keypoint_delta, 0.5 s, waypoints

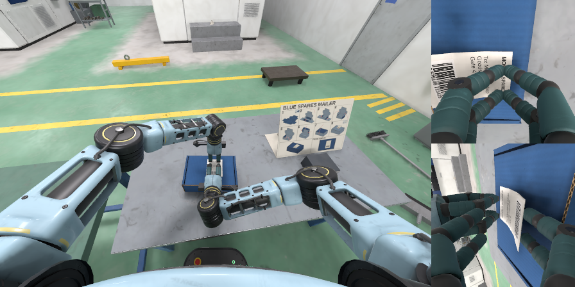R -6 570 311, 4 50 87, -1 87 -50, 46, tips 19 -31 131, 19 31 131, -19 30 131, -19 -30 131. L -5 592 398, 0 100 0, 1 0 100, 0, tips 19 8 131, 19 -5 131, -19 -6 131, -19 6 131. Base. Head 0 50. Camera 703, 0 77 64, 100 0 0

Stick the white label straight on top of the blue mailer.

R500500500500504497500496502t500500500i500500499m500500500r500500500 L499520499t500495498i500508496m500508496r500492496 B500500500
